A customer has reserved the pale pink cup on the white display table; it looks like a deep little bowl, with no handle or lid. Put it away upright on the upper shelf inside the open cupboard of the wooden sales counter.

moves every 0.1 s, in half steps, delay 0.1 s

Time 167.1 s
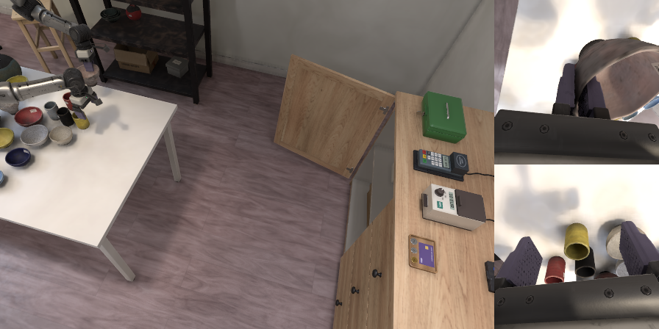C555 R337791518500600500468500405094e262734486 L322791588502596471505471405009e248740641

B535501493
B539502493
B541503492
B544503492
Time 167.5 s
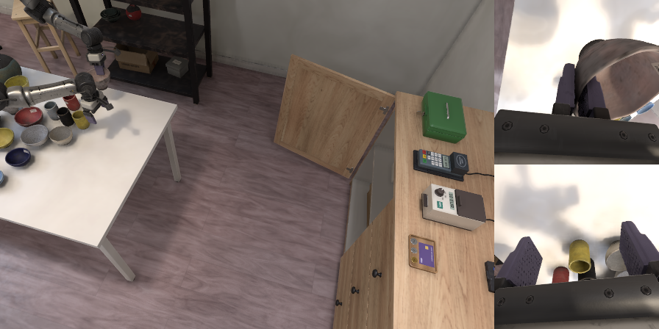C555 R351791512500600500466500406094e275734481 L337791582502596471503471404009e263740636

B548503491
B551504491
B554505490
B556505489
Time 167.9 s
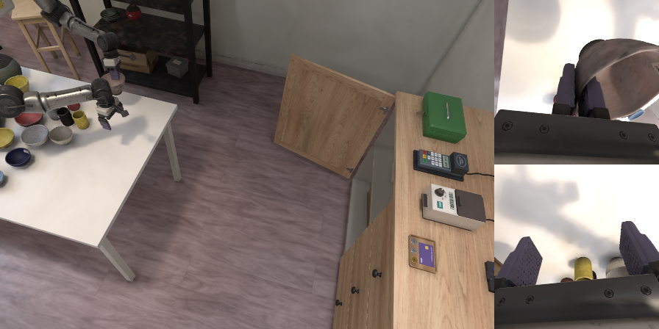C555 R370791503500600500463500407094e293734474 L358791574501596471500471404009e285740630

B559505489
B562506489
B564508488
B566509487
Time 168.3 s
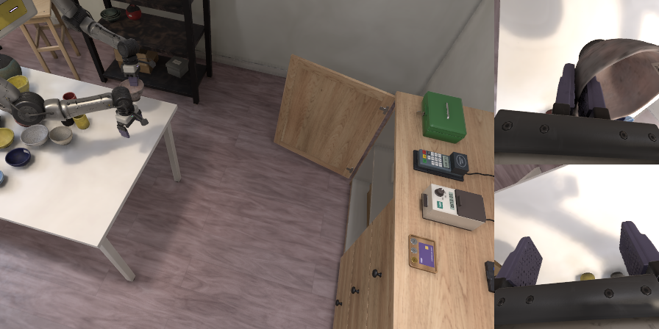C555 R393791492500600500460500408094e314734466 L383791563500596471497471404009e312740622

B568509487
B570509487
B571510487
B572512487
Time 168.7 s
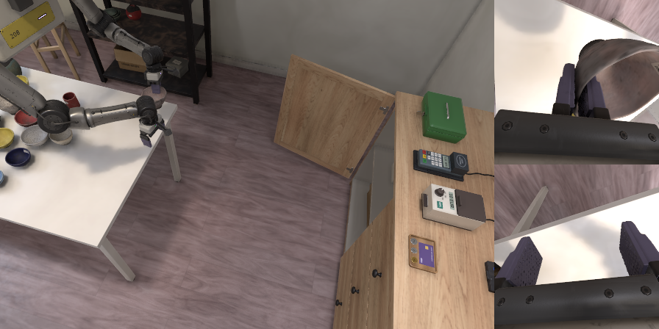C555 R420791480500600500457500410094e340734457 L413791551499596471494471405009e343740613

B573513486
B575514486
B576515486
B577515486
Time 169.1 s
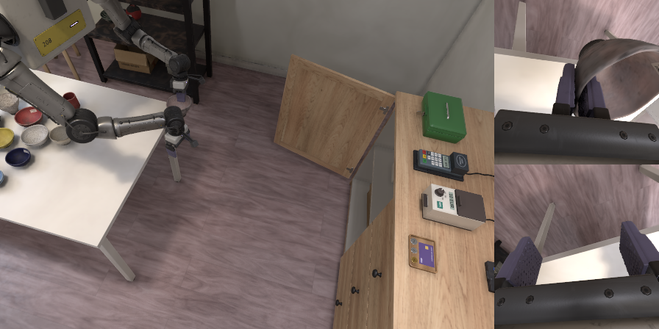C555 R449791467500600500453500412094e367734447 L445791538498596471490471405009e377740603

B577516485
B576517485
B576518486
B576519486
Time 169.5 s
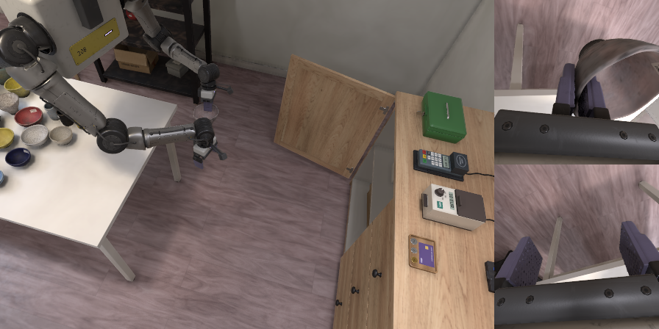C555 R479791453500600500449500414094e396734436 L478791524496596471486471405009e413740591

L500500500 B576520486
B575520485
B574521486
B574522486
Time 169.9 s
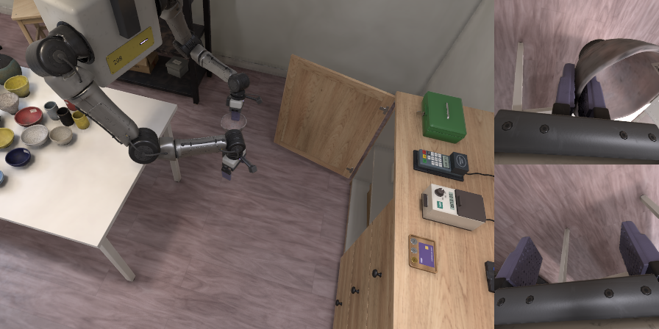C555 R508791439500600500446500416094e425734426 L510791511495596471482471406009e448740580

B572522486
B570522486
B568522487
B567523487
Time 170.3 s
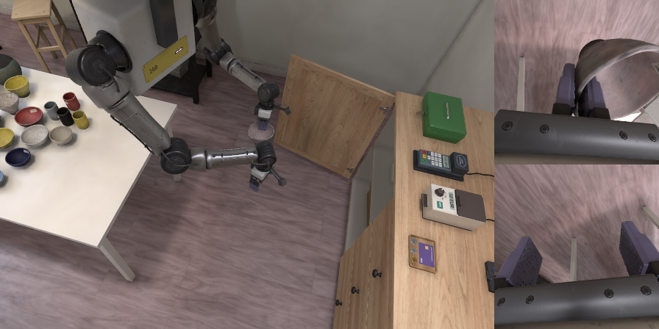C555 R536791426500600500442500418094e453734416 L541791497494596471478471407009e482740569

B565523487
B563522487
B561522488
B558523489
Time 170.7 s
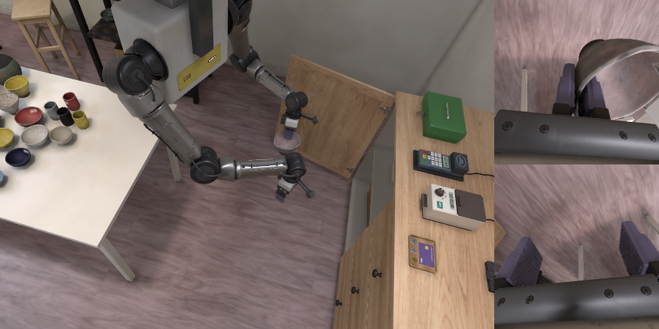C555 R562791414500600500439500420094e479734407 L570791485493596472474471408009e514740559

B556522489
B554521489
B551521490
B548520491
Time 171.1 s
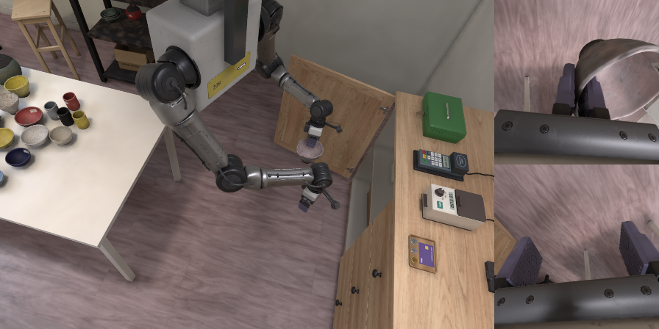C555 R584791404500600500437500422094e501734399 L594791474492596472471471409009e541740550

B545519491
B541519491
B538517492
B536516493
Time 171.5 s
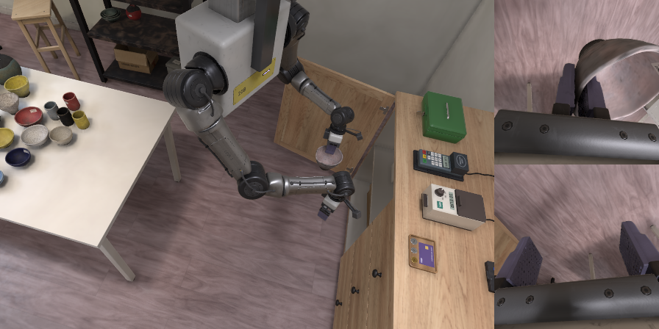C555 R602791396500600500435500424094e519734393 L614791466491596472469471409009e563740543

B533515493
B530514494
B526512495
B522511495
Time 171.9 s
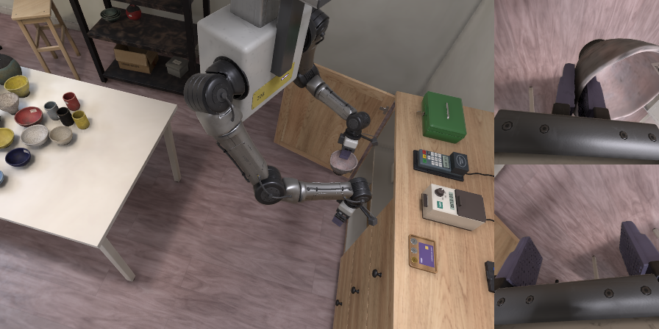C555 R615791390500600500433500425094e532734388 L628791460491596472467471410009e580740537

B519509496
B516507497
B513506497
B509505498
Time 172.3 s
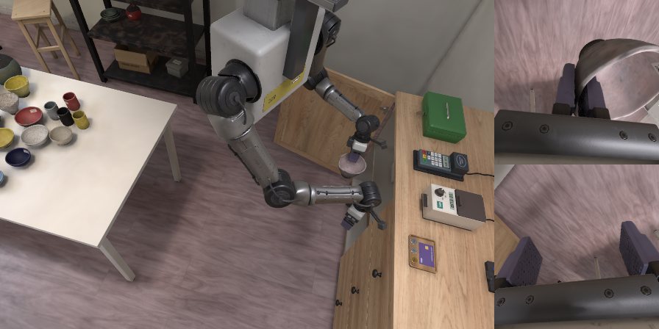C555 R622791386500600500433500426094e541734385 L636791456490596472466471410009e589740534

B506503499
hold
hold
hold
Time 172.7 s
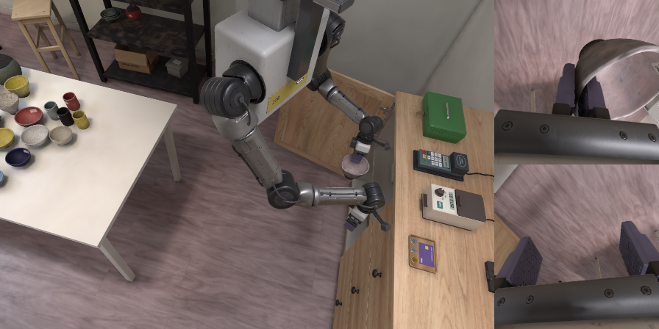C555 R624791385500600500432500426094e543734384 L638791455490596472466471411009e593740532

hold
hold
hold
hold
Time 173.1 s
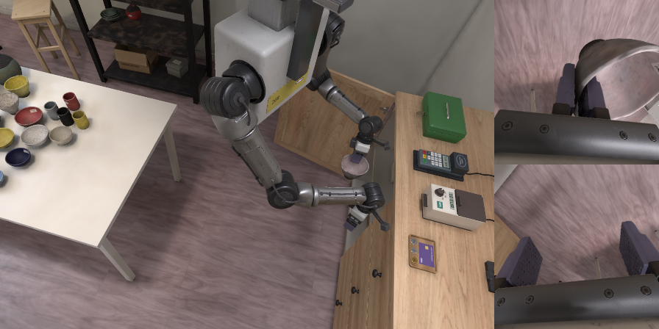C555 R624791385500600500432500426094e543734384 L638791455490596473466471411009e593740533

hold
R500504500 L500502500
R500512500e500512500 L500510500e500512500
R500520500e500522500 L500518500e500522500
R500526500e500530500 L500526500e501530502
R500534500e500536500 L500532500e501534502
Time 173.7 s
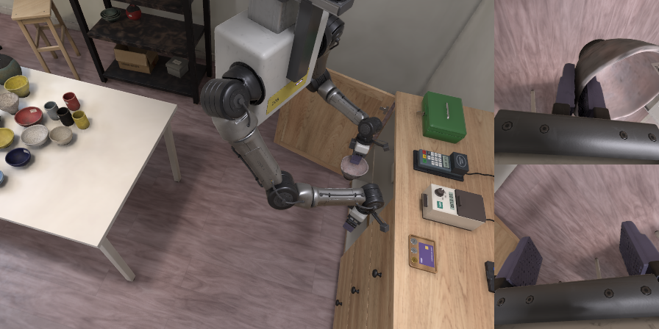C555 R624794385500600500432500426094e543737384 L638794455490596473466471411009e592742532

R500542500e500542500 L500542500e500542500
R500548500e501544502 L500548500e499544498
R500552500e501542502 L500552500e499544498
R501550502e501542502 L500548500e499542498
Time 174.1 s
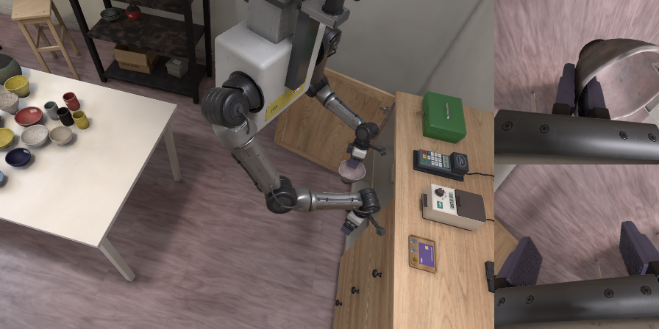C555 R624802385500600500432500426094e543745385 L638803455490596473466471411009e592750532

R501544502e500542500 L500542500e500542500
R502542499e500542500 L500538500e500542500
R501542497e500542500 L502540499e501542502
R500542500e500542500 L502542499e500542500
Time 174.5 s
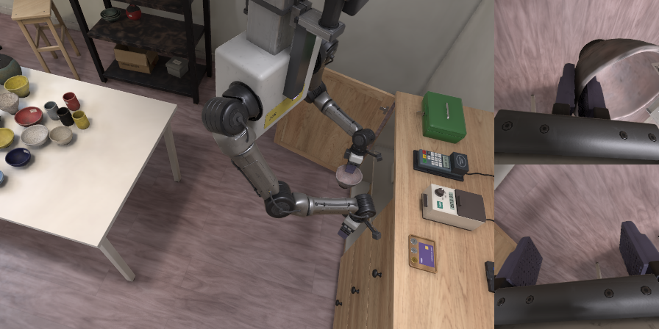C555 R624812385500600500432500426094e543754385 L638812456490596473466471411009e592759532

R500540500e500542500 L500540500e500542500
R500542500e500542500 L500540500e500542500
R500542500e500542500 L500540500e501542502
R500540500e500542500 L500538500e501542502
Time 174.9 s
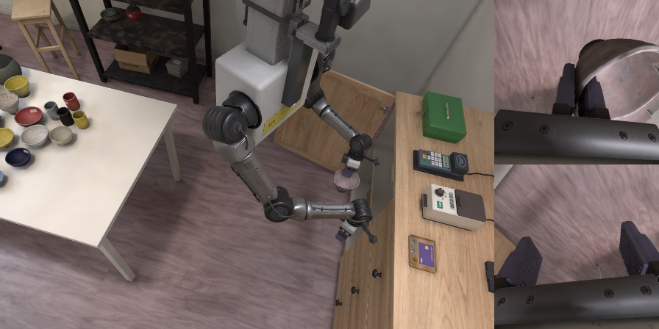C555 R624821385500600500432500426094e544762385 L638821455490596473466471411009e592768532

R500538500e499542498 L500536500e501542502
R500542500e500542500 L500540500e500542500
R500544500e500542500 L500542500e500542500
R500542500e500542500 L500540500e500542500
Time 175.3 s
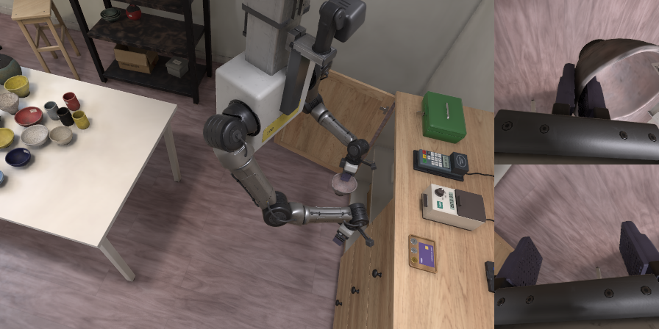C555 R624830385500600500432500426094e543771385 L638830455490596473466471411009e592777532

R500542500e500542500 L500542500e500542500
R502540499e500542500 L500540500e500542500
R500544500e500542500 L500542500e500542500
R500542500e500542500 L503538501e501542502
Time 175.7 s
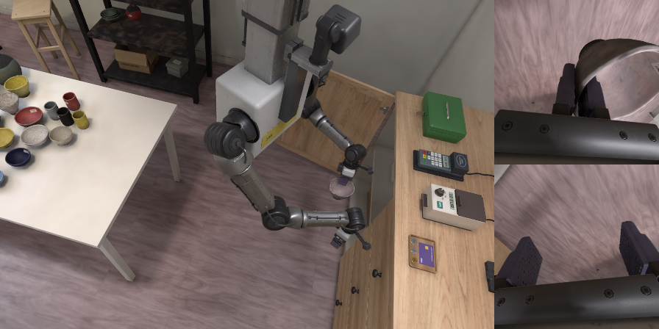C555 R624839385500600500432500426094e543780385 L638839455490596473466471411009e592786532

R500542500e500542500 L500540500e500542500
R501542502e500542500 L500540500e500542500
R501542502e500542500 L500540500e500542500
R500540500e500542500 L500540500e501542502
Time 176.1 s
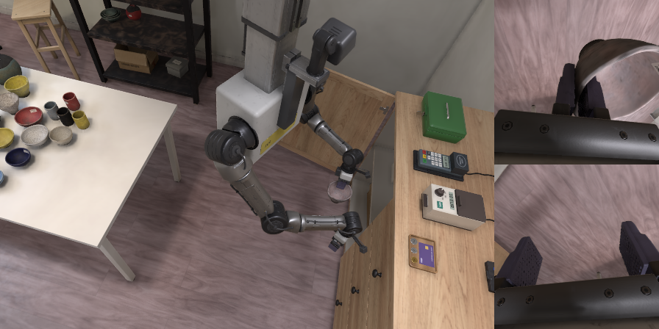C555 R624847385500600500432500426094e543789385 L638847455490596473466471411009e592795532

R502540499e500542500 L502540499e500542500
R502542499e500542500 L502540499e500542500
R500544500e500542500 L500542500e500542500
R500542500e500542500 L500540500e501542502
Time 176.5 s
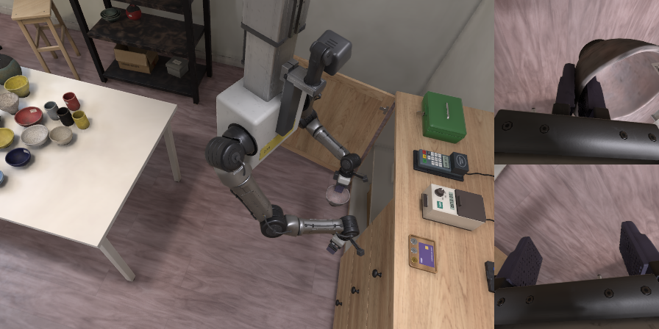C555 R624857385500600500432500426094e544798385 L638857455490596472466471411009e592804532

R500540500e500542500 L500540500e501542502
R500538500e499544498 L500536500e501542502
R500532500e499544498 L500532500e501542502
R500526500e499536498 L500524500e501534502
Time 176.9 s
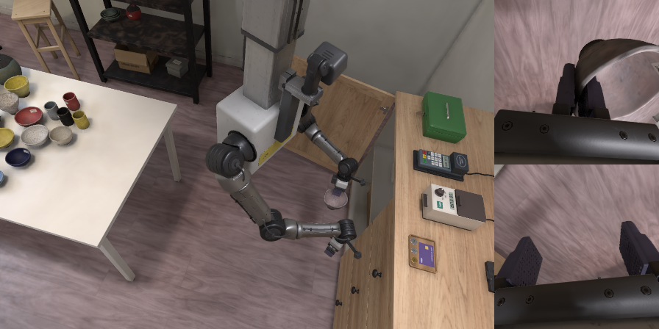C555 R624866385500600500432500426094e543807385 L638866455490596472466471411009e592813532

R500518500e499524498 L501516502e501522502
hold
L502502499
hold
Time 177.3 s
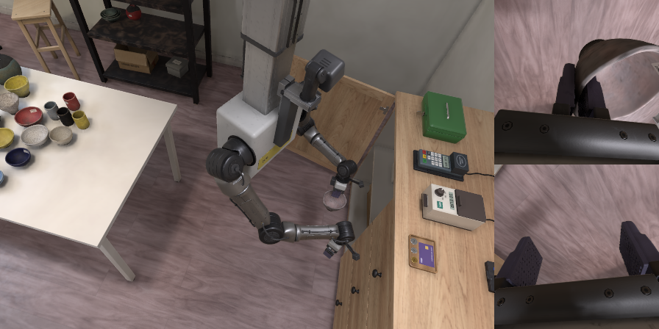C555 R624869385500600500432500426094e543813384 L638869456490596473466471411009e593818533

hold
R500502500
hold
L506500512500496500500
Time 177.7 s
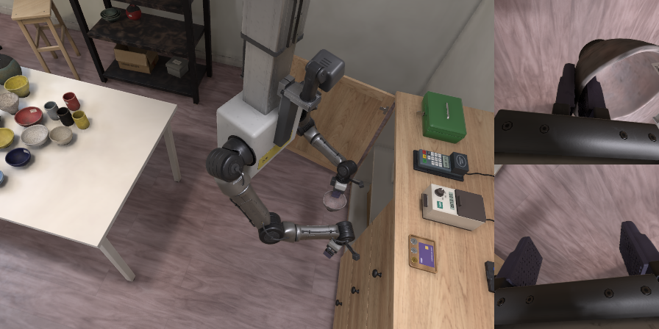C555 R624869385500600500432500426094e543812384 L638870455490596472466471411009e593818532

L516504530500490500500
L529506550498482501500
L537510566498476501500
L548510579500470500500
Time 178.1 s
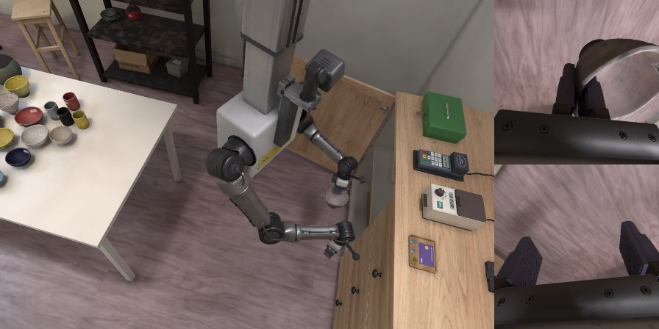C555 R624869385500600500432500426094e543812384 L642871463493595471475470408009e592817535

L557512583500464500500
L566510583500462500500
L571510580500464500500
L581508573500464500500
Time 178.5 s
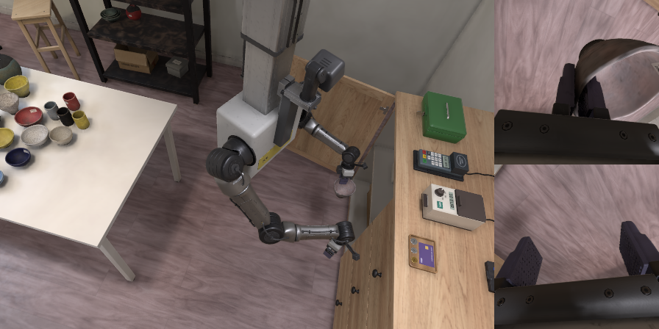C555 R624869385500600500432500426094e543812384 L654873480500596471499471404009e590814541

L587508563500462500500
L597506546500462500500
L602506530500462500500
L607506514499464498500
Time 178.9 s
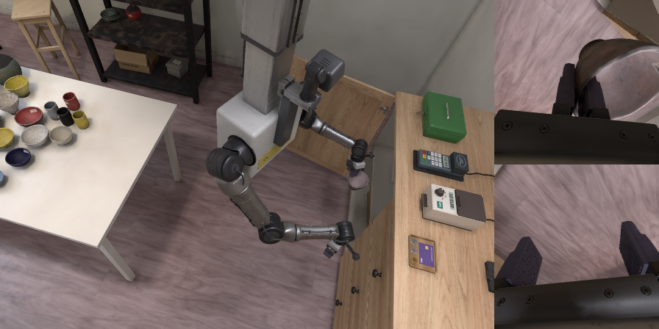C555 R624869386500600500432500426094e543812384 L671875491506596472522471407009e596814540

L608506500499464498500
L607508489500464500500
L607510480500468500500
L599510478499478498500
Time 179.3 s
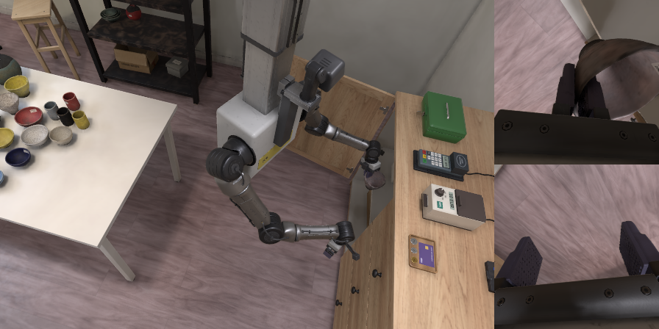C555 R624869385500600500432500426094e543812384 L696877492514596475549471418009e611814528

L587510477
L567510481
L548506484
L527504491
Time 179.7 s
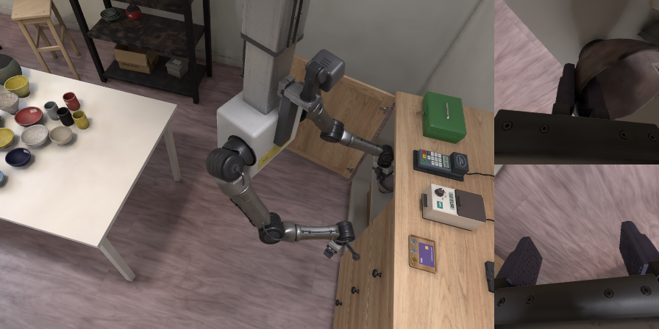C555 R624869385500600500432500426094e543812384 L712880488516596475554471421009e627810515

L509500495500500500500
L502498499
L500498500
hold
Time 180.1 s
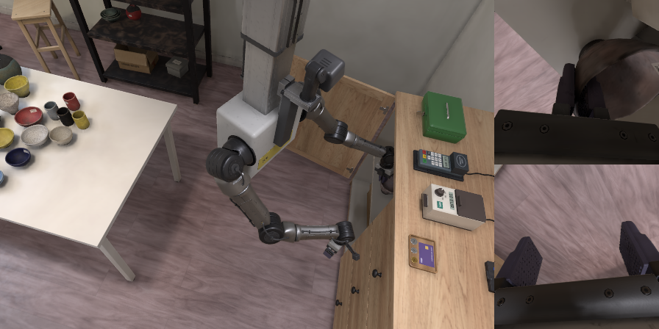C555 R624870385500600500432500426094e543812384 L714880487516596476554471421009e631808511

L502502499
L502508499
L500510500
L500510500
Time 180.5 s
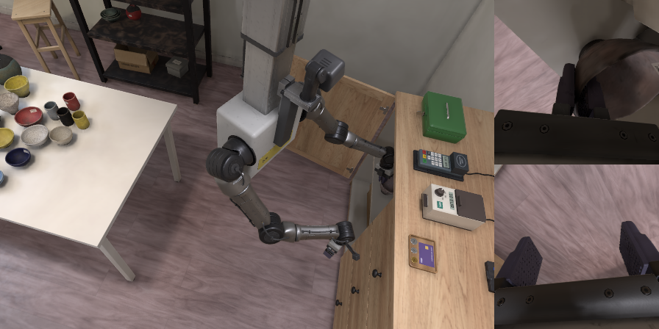C555 R624869385500600500432500426094e543812384 L715881487516596476554471421009e632808511

L500510500
L502510499
L502510499
L500510500
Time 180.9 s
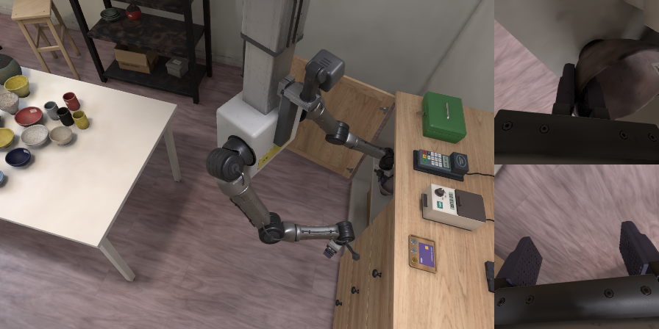C555 R624869385500600500432500426094e543812384 L715884487516596475554471421009e633807509

L498498501
hold
hold
hold
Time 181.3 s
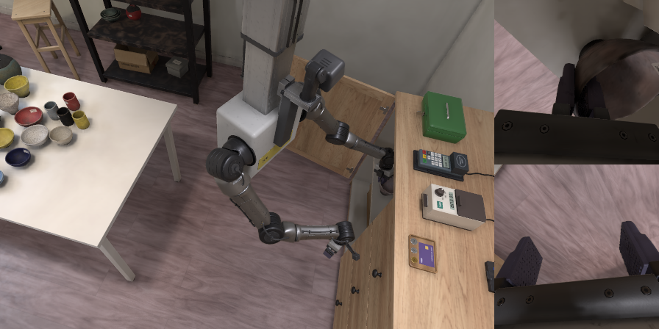C555 R624870385500600500432500426094e543812384 L714884487516596476554471421009e633807509

hold
hold
L499500498500500500525
hold
L500500500
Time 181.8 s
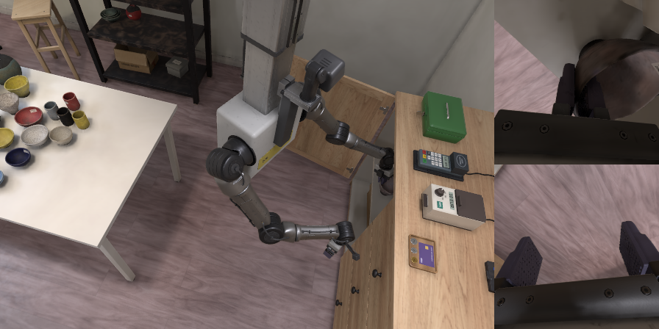C555 R624869385500600500432500426094e543812384 L715884487516596476554471421009e633807509

hold
hold
hold
L498496501
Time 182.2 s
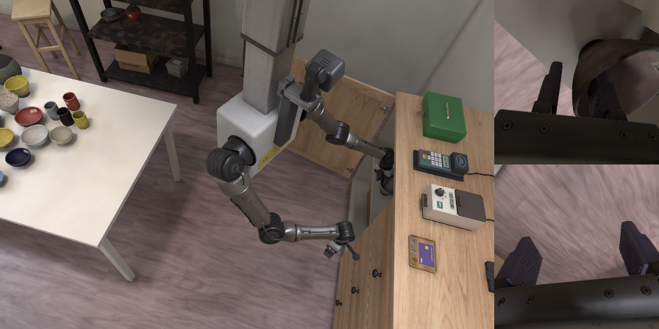C555 R624869385500600500432500426094e543812384 L715884487516596476554471421034e633807509

L496480505
L492462511502500499540
L481444519502500499540
L465440523500500500540
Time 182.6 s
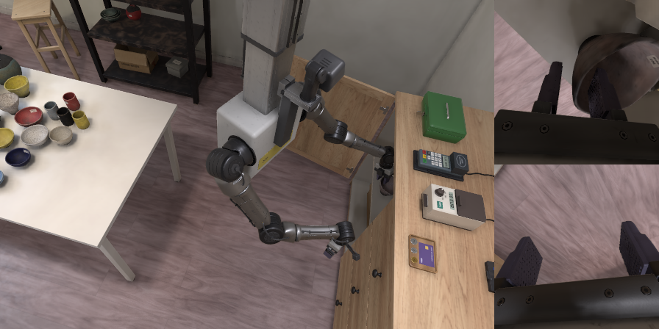C555 R624869385500600500432500426094e543812384 L714879488516596476554471421034e630808513

L435454527498500501540
L407474526498500501540
L390488524500500500540
L392494523500500500537
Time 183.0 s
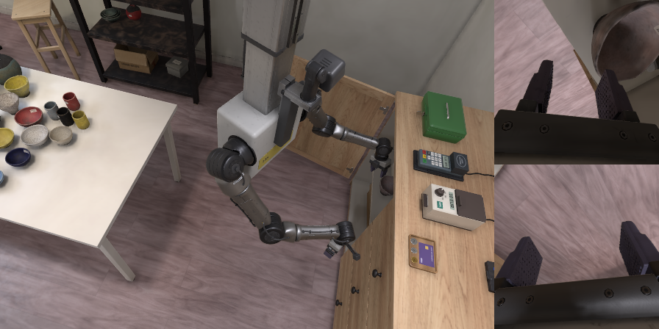C555 R625869385500600500432500426094e543812384 L702869493517596476554471421057e616812526

L406496518
L424498515
L442498510
L459498508
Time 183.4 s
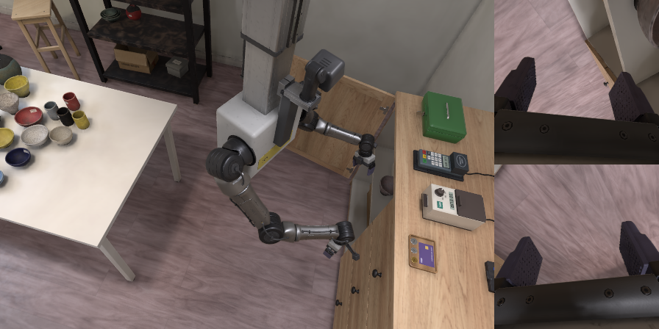C555 R624870385500600500432500426094e543812384 L682868497517596476554471421093e598815537

L480500504
hold
L502500499
hold
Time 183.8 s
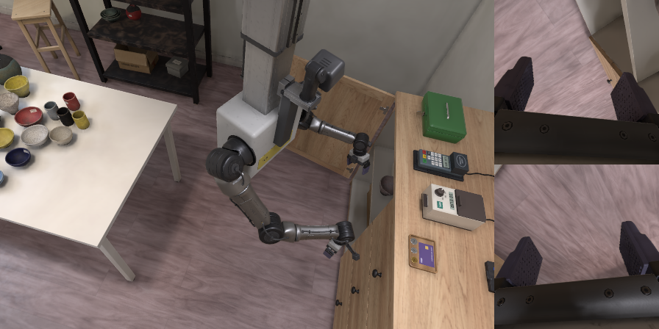C555 R624870385500600500432500426094e543812384 L676868498517596476554471421094e593815539

hold
hold
hold
hold
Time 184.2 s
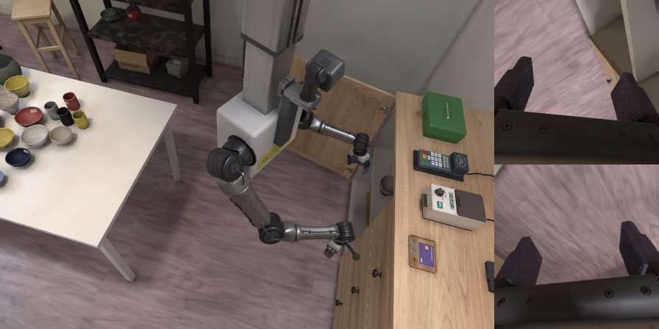C555 R624869385500600500432500426094e543812384 L676868498517596476554471421094e593815539

hold
hold
hold
hold
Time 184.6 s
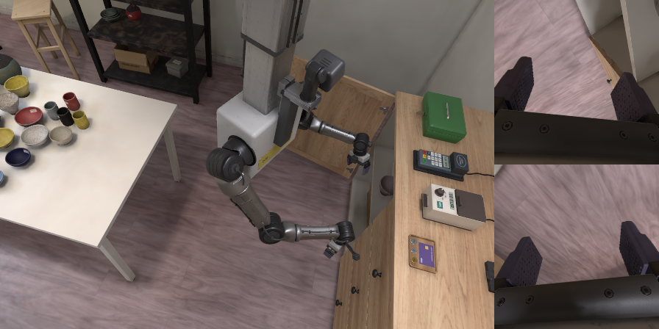C555 R624869385500600500432500426094e543812384 L676868498517596476554471421094e593815539

hold
hold
hold
hold
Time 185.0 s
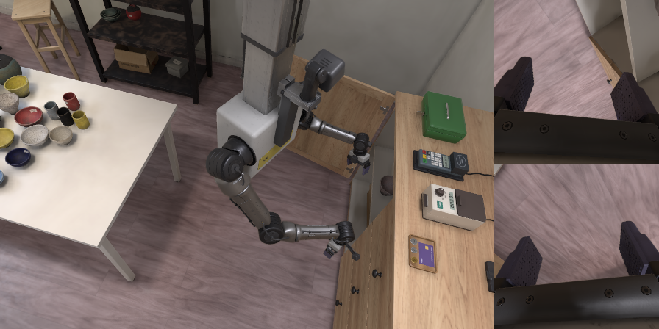C555 R624869385500600500432500426094e543812384 L676868498517596476554471421094e593815539

done
